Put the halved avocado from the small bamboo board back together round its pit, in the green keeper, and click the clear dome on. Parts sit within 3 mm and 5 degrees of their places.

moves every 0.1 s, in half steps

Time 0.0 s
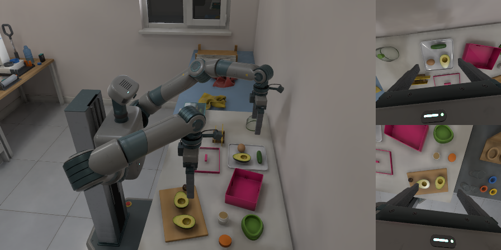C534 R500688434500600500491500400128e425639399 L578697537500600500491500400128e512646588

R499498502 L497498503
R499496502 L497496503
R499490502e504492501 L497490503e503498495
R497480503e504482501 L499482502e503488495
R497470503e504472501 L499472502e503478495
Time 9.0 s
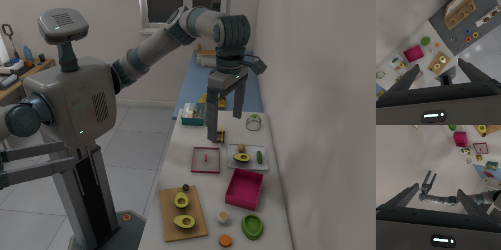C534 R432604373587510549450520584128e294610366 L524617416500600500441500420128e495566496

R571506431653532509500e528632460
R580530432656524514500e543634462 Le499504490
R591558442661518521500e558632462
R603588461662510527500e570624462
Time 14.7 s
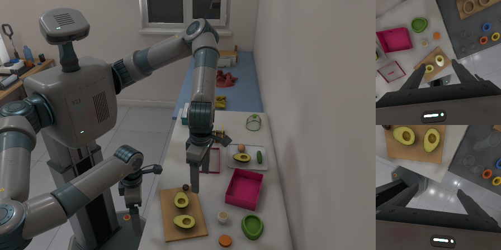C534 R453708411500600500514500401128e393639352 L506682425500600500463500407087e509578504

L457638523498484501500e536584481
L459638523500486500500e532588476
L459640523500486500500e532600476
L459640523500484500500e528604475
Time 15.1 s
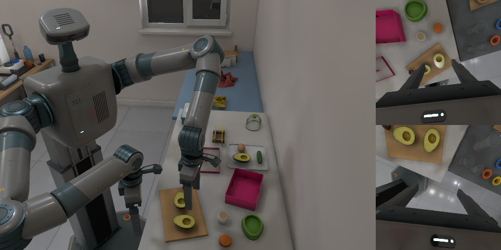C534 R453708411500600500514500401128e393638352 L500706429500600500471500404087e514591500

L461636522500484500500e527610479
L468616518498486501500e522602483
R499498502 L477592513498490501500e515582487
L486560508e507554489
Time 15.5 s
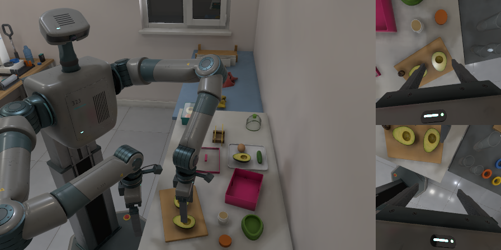C534 R453708411500600500514500401128e393639352 L495725431500600500479500402087e518608497

L492536507e501532489
L497516503499498498500e500518494
hold
L499502502
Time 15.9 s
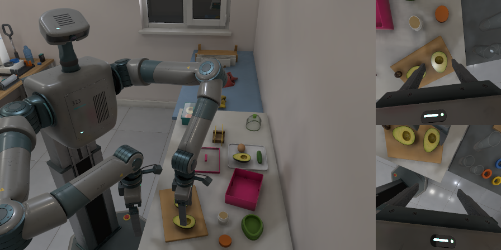C534 R453708411500600500514500401128e393639352 L494729431500600500480500402087e518611496

hold
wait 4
L499496502
L499496504
hold
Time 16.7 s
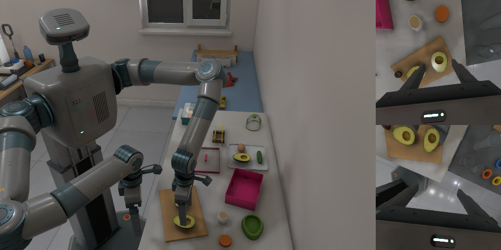C534 R453708411500600500514500401128e393639352 L494729431500600500480500402087e518611496

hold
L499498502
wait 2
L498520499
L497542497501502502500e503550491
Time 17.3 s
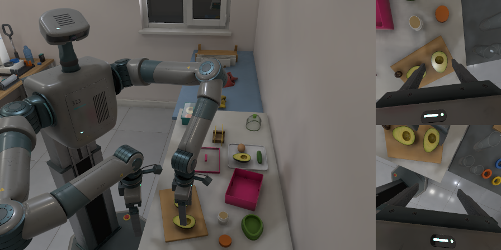C534 R453708411500600500514500401128e393639352 L494729431501600500480500402087e518612496

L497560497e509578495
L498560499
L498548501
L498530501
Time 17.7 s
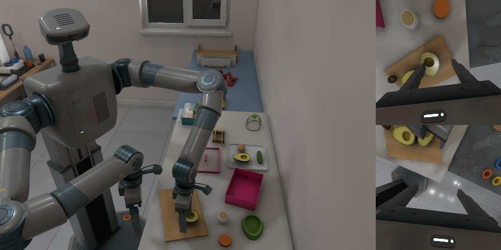C534 R453708411500600500514500401128e393638352 L494739431499600501479501402087e519622495

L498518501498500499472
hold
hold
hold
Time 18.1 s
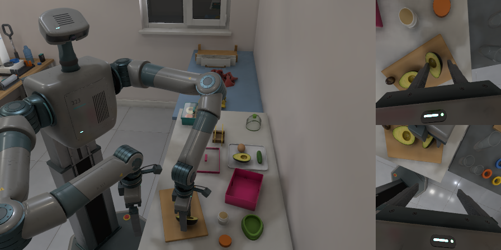C534 R453708411500600500514500401128e393639352 L494741431500600501479501402059e519624494

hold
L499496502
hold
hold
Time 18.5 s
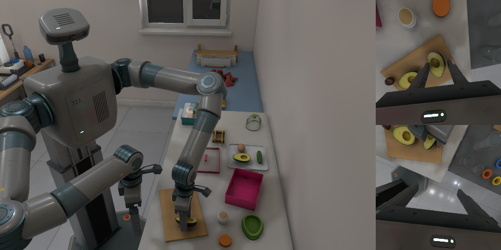C534 R453708411500600500514500401128e393638352 L494741431500600500479500402059e519624495

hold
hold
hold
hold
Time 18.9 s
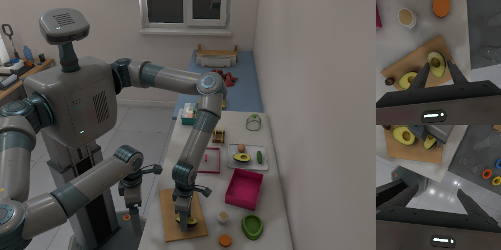C534 R453708411500600500514500401128e393638352 L494741431500600500479500402059e519624495

L499472502
L499444502500500500528
L499426502
L499426502
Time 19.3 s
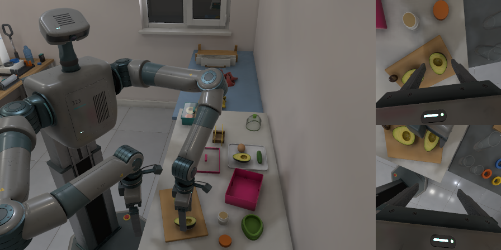C534 R453708411500600500514500401128e393638352 L494734430500600500479500402087e520619496

L497442503
L500460500
L499480502
L501490502
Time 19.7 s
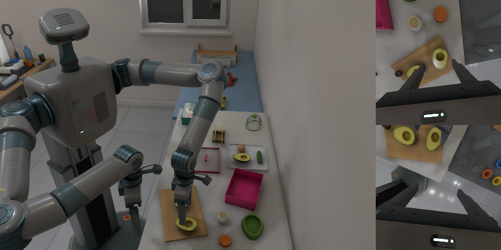C534 R453708411500600500514500401128e393639352 L494727430500600500479500402087e520614498

hold
L499496502
hold
hold
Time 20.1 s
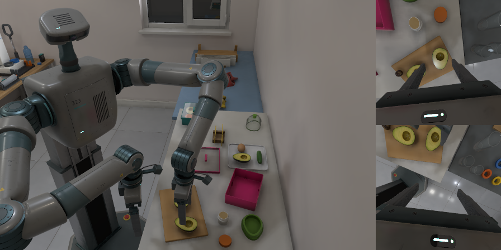C534 R453708411500600500514500401128e393639352 L494726431500600500479500402087e520614498

hold
L507508494498506501500
L512522486498512501500
L512546486498516501500
L507562489500516500500e493550477
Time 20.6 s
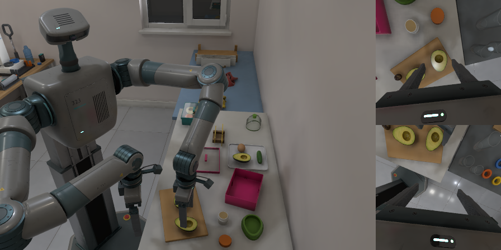C534 R453708411500600500514500401128e393638352 L495729429500600500474500403087e520617497

L501566498
L500556500
L499540502
L499522502
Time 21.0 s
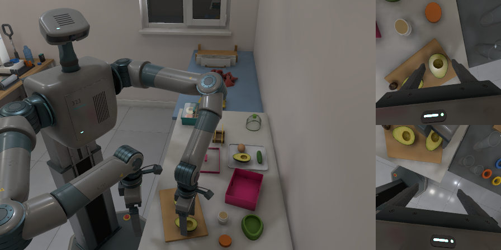C534 R453708411500600500514500401128e393639352 L496740428499600500470500405087e519624494

L499510502
hold
hold
L499498502500500500472
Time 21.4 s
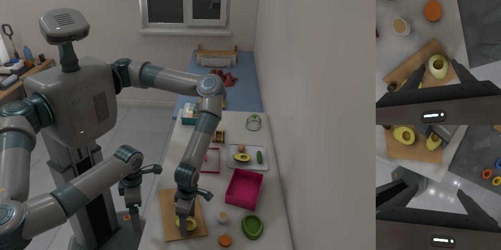C534 R453708411500600500514500401128e393639352 L495741428500600500470500405087e519625494

hold
hold
hold
hold
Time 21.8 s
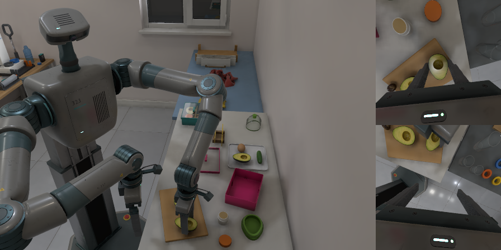C534 R453708411500600500514500401128e393639352 L495741428500600500470500405061e519625494

hold
L503470503
L509442503498496501500
L530422504498474501500
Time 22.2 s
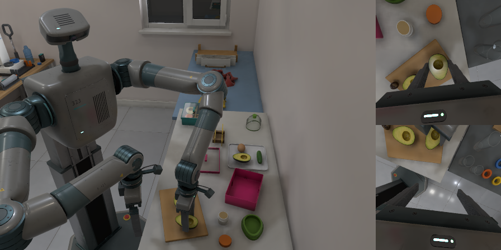C534 R453708411500600500514500401128e393639352 L497736428499600500471500404061e520623495

L552426507500452500500
L578444508500434500500e513470531
L594464508500426500500e512484528
L602482507500424500500
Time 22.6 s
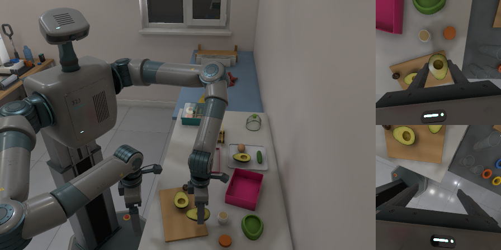C534 R453708411500600500514500401128e393638352 L510727429499600500508500400061e522616501

L605492509500422500500
L605494511499422498500
L605496511499424498500
L605496511499424498500
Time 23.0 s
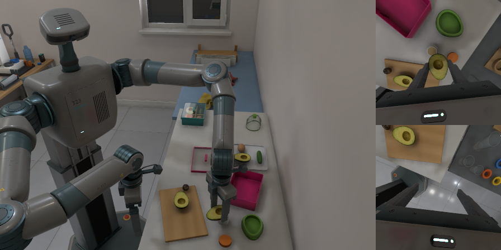C534 R453708411500600500514500401128e393639352 L528726430500600500552500414061e524618505

L605496509500424500500
L605494509499424498500
L605496509499424498500e497522490
L605500509499424498500
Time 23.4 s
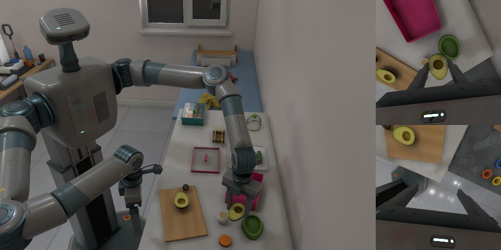C534 R453708411500600500514500401128e393639352 L546726431500600500584500446061e525621506

L600504508499426498500
L583510507499436498500
L562516507499450498500
L535518504499468498500
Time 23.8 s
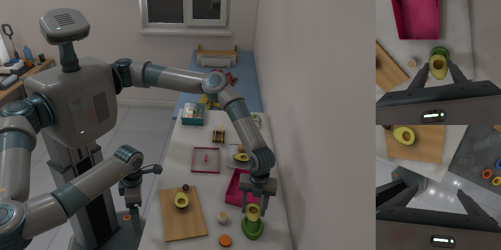C534 R453708411500600500514500401128e393639352 L560729432500600500598500479061e524627503

L516516504
L503510503500494500500
L499504502499498498500
L498500501
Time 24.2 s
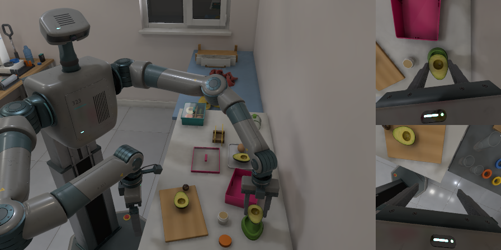C534 R453708411500600500514500401128e393638352 L561731432500600500599500484061e523629502

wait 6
L496496501
hold
hold
hold
L495518504499500502500
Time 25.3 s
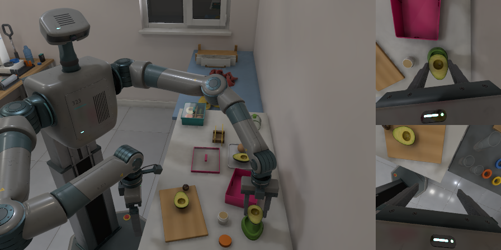C534 R453708411500600500514500401128e393639352 L561731432501600500599499484061e523629502

L492540502499498502500
L492556502
L494556502
L497542503
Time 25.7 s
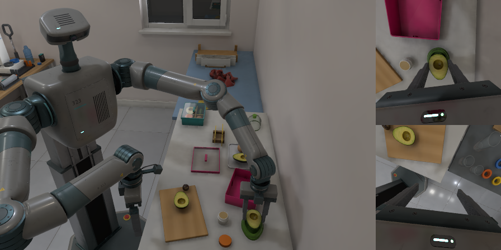C534 R453708411500600500514500401128e393639352 L560739432499600499599500485061e523635501

L497528503
L499514502
hold
L499502502
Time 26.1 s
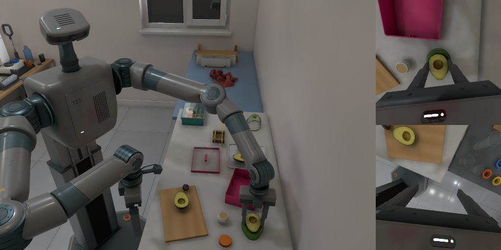C534 R453708411500600500514500401128e393639352 L560743432499600499599500485061e522638500

L499500502498500501519
hold
hold
hold
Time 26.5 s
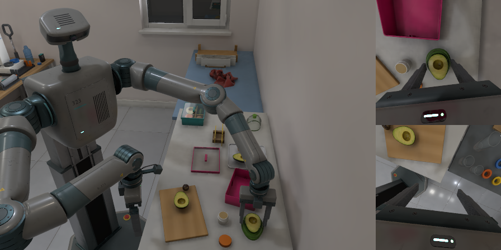C534 R453708411500600500514500401128e393639352 L560743432499600498599501485080e522639500

hold
hold
L497470503
L490440507
Re502500501 L469414524e523432541
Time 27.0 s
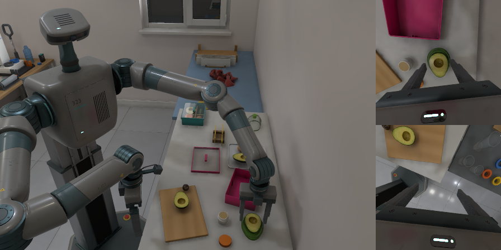C534 R453708411500600500514500401128e393639352 L560738432499600498599500485080e523635502

L442410544502500499472e528416567
L411428566
L388456581e530442593
L377482591e525462593
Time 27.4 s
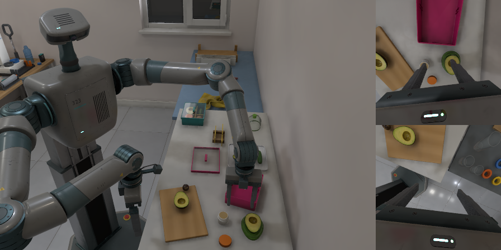C534 R453708411500600500514500401128e393638352 L545727443501600499599499485063e528620516

L371494592502502501500
L371496592e516488576
L369498593e514496575
L369498593
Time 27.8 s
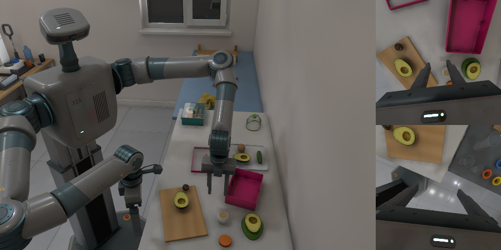C534 R453708411500600500514500401128e393638352 L524726458501600499599499484052e531616530

L369498593
L370498595
L373502592502500501500e507528544
L390508580
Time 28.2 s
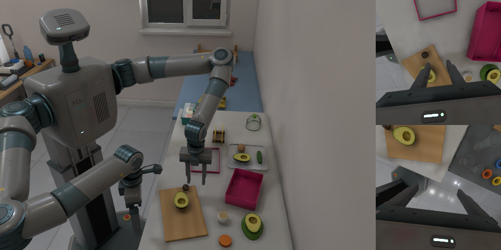C534 R453708411500600500514500401128e393638352 L502726473501600500599499484052e532616540

L412514564
L445516539
L469516522
L486512508
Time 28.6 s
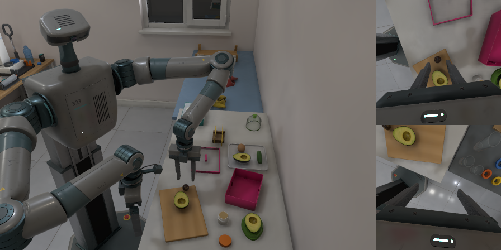C534 R453708411500600500514500401128e393639352 L493729480500600500599500484052e533621542

L495508504
hold
hold
hold
L499520502
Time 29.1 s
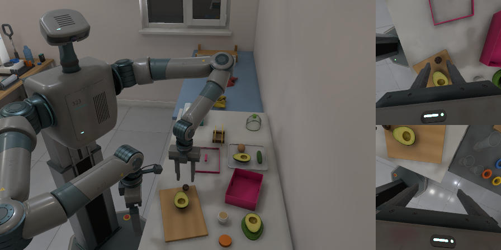C534 R453708411500600500514500401128e393639352 L493730480500600500599500484052e533622542

L498544501
L499560502
L498560501e502544487
L498546501e500530487
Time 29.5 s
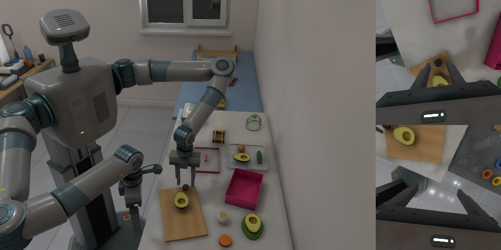C534 R453708411500600500514500401128e393639352 L493738480500600501599500484052e533628541

L496530501
hold
hold
hold
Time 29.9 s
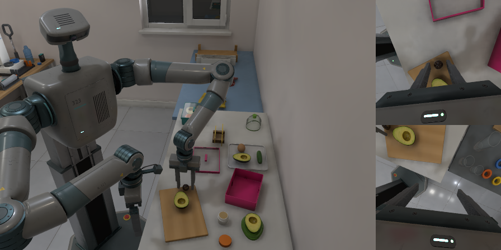C534 R453708411500600500514500401128e393638352 L493742480500600500599500484052e533631540

L498500501500500500473
hold
hold
hold
hold
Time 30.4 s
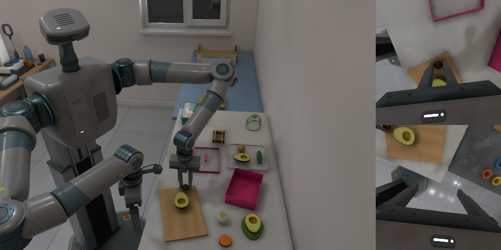C534 R453708411500600500514500401128e393638352 L493743480500600501599500484029e533631539

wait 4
L500500500
hold
hold
hold
R509504516500500500486 L500472500
R522510531 L507442496
R537516554 L532416480
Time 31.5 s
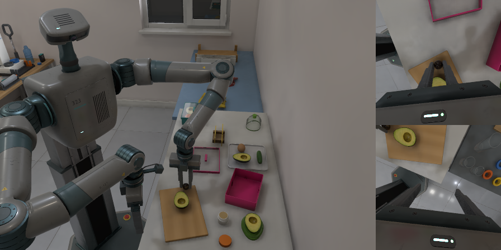C534 R455709413500600500514500401114e396639353 L494739479500600500599500484029e533628540

R550520569 L559410460e497428505
R557524579 L590428438e495444491
R559526580 L608454422e496466478
R559526580 L621476414e496492466
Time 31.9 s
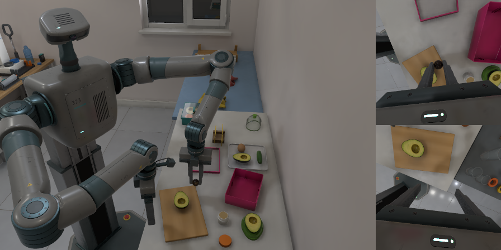C534 R464713425499600500514500401114e410643360 L507727471500600501599501484029e533619540

R559526580 L624486411498500499500e496508451
R557524581499502498500 L626488411e495512447
R557526581 L624490411
R555526582 L624490413
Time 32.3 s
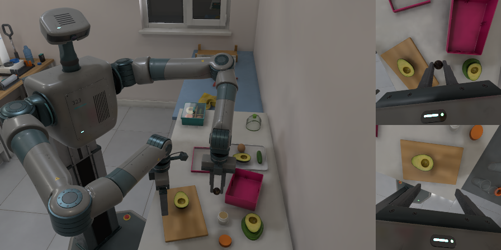C534 R474718439499600499514500401114e424646371 L528725455499600500599501484029e532620532

R557526581 L626490412
R557528579 L624492413
R554530576 L619496415
R543530562 L598506429
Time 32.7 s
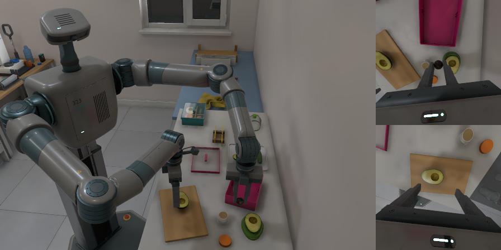C534 R484723452499600499513499401114e436651384 L550724441499600500599501484029e529626518

R533530547 L575516444
R519524528 L545522468
R506516515 L520520484
R499508504 L505514496
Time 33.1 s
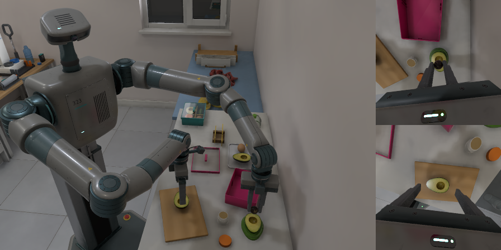C534 R489727459500600499513500401114e440654390 L561727433499600500599501484029e526633508

R499504502
L498502501
hold
hold
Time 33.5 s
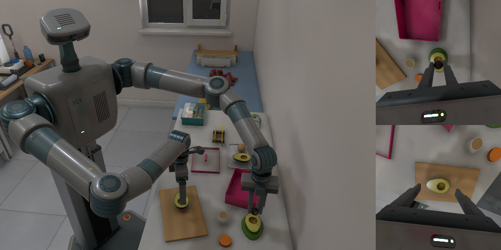C534 R489728459500600500513500401114e440654390 L561728433500600500599500484029e526634507

hold
R496498499 L496498501
hold
L494498502
hold
L494496500
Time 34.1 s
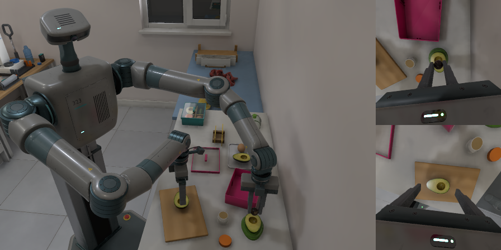C534 R489728459500600500513500401114e440654390 L561728433500600500599500484029e526634507

hold
hold
hold
R498506501 L498518501
R498516501 L498540501
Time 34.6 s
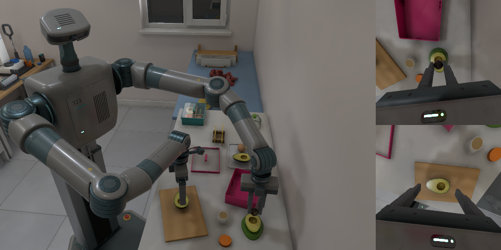C534 R489729459500600500513500401114e440655390 L560729433500600500599500484029e525634507

R498528501502500499500 L496556501
R498536499e494518500 L498556499
R498540499 L498542501
R496542499 L496528499
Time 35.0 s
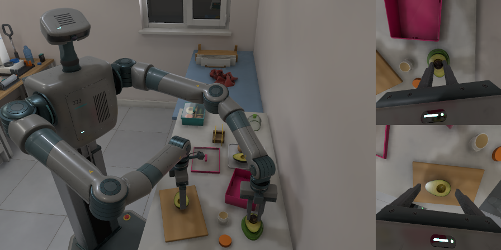C534 R489735459500600500513500401114e439657390 L561738433500600500599500484029e524640505

R496536501 L496514501
R496528501 L496506501
R498518501 L496502501
R498512499
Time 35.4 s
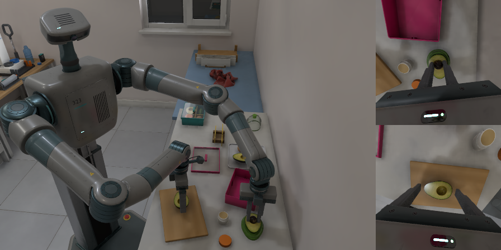C534 R489740459500600500513500401114e438661391 L561740433500600500599500484029e524642504

hold
hold
hold
R496498501500500500471 L496496501500500500515
hold
